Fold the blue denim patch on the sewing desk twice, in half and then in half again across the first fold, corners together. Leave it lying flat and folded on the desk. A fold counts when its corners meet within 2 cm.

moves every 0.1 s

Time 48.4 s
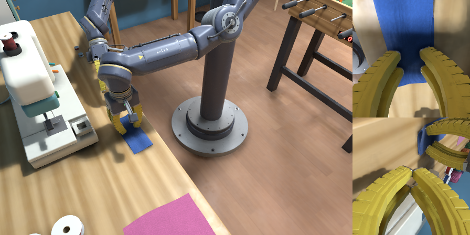C549 R438657420521563425517422440000e427615551 L458670390500600500417500444028e533602432

L501501500
L501495500
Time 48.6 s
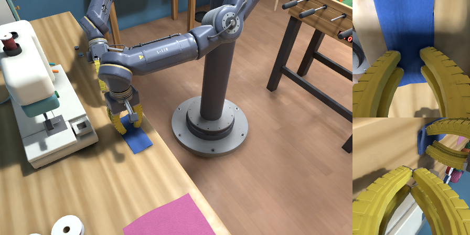C549 R438657420521563425517422440000e427615551 L458670390500600500417500444028e533602432

L501487500500497500500
L500484501501484500500
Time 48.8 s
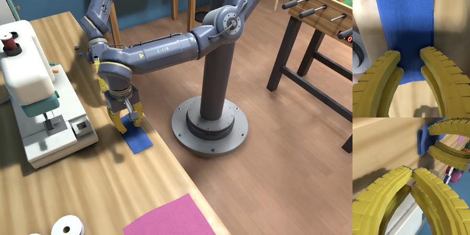C549 R438657420522563425517422440000e427615551 L458667390500600500418500443028e534602431

L499486502502470500500
L499488503502464499500
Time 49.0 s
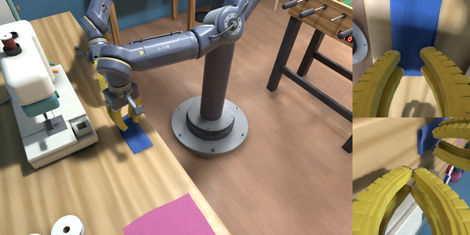C549 R438657420522563425517422440000e427615551 L458664390500600501432501427029e534602431

L498488505502462499504
L497490507502462499500
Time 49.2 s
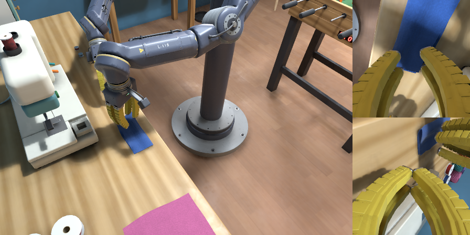C549 R438657420521563425517422440000e427615551 L458661391500600502455502411029e533602432

L497492508502462500505
L496493510502462500500
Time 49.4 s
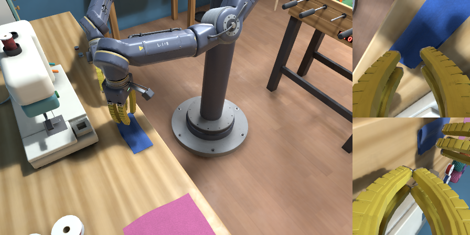C549 R438657420521563425517422440000e427615551 L457659393499600504482503402029e533603433

L496495511502462499500
L495496512502463499500
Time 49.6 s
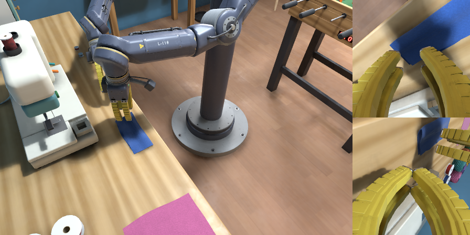C549 R438657420521563425517422440000e427615551 L456658395498600505511505401029e532604435

L496498512502464499500
L497499509502470499500
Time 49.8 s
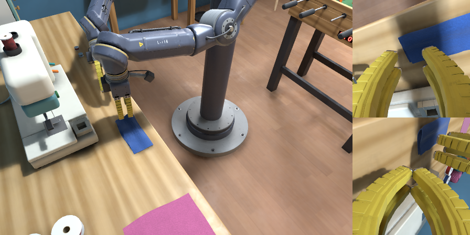C549 R438657420521563425517422440000e427615551 L455658398497600505531506405035e532606437

L497499506501478500500
L498499504500489500500
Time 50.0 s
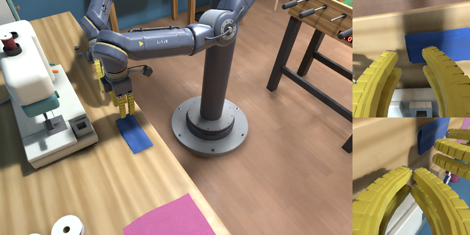C549 R438657420521563425517422440000e427615551 L455657399496600506553507416035e531607438

hold
hold
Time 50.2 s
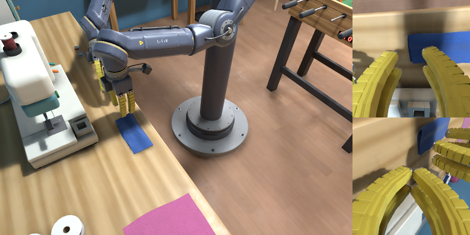C549 R438657420521563425517422440000e427615551 L454657400496600506556507417035e531608439

hold
L503509501500501500500
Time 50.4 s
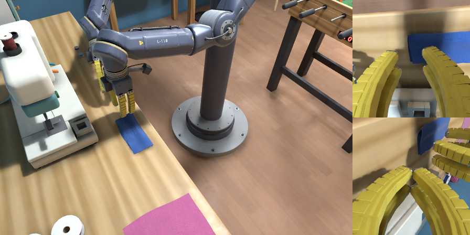C549 R438657420521563425517422440000e427615551 L454657400496600506555507417035e531608439

L505518503500502500500
L505522503500502500500
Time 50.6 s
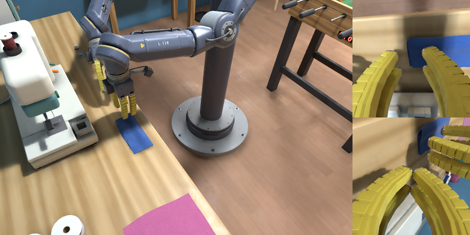C549 R438657420521563425517422440000e427615551 L455660400496600506555507417035e533609439

L502520502500502500500
L501517501
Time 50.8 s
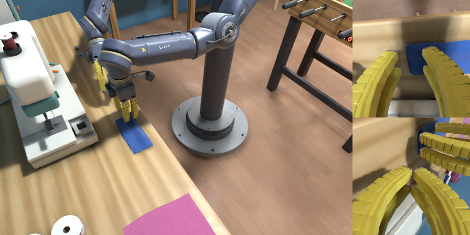C549 R438657420521563425517422440000e427615551 L456666401497600506553507415035e533610440

L500512501
L500508500
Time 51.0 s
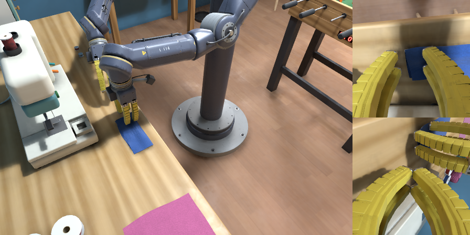C549 R438657420521563425517422440000e427615551 L456668401497600506553507415035e533611440

L500505500500501500500
L501502501500506500500
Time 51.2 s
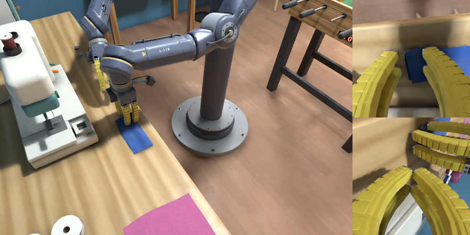C549 R438657420521563425517422440000e427615551 L456669401497600506552507415035e533611440

L502502501500513501500
L504502501500520500500
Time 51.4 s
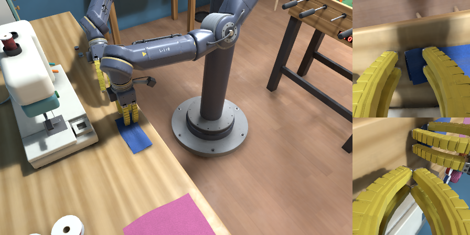C549 R438657420521563425517422440000e427615551 L456669401497600506547506412035e534611440

L506502501501526500500
L506502501501529500500
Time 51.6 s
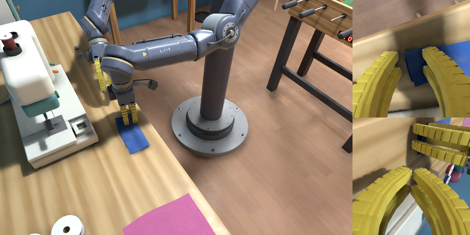C549 R438657420521563425517422440000e427615551 L457669401498600506532506406035e534611439

L507502500500530500500
L506502501501530500500
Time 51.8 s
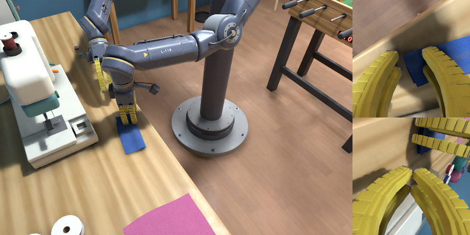C549 R438657420521563425517422440000e427615551 L459669401499600506511506401035e535611438

L506502501501530500500
L506502500501530499500
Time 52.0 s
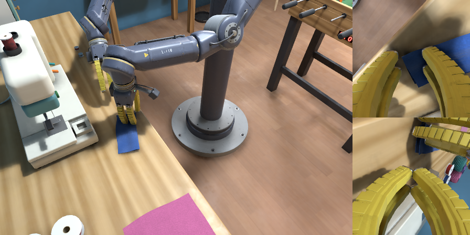C549 R438657420521563425517422440000e427615551 L460669401501600506483506402035e536611437

L507502500500529499500
L508502502500529500500
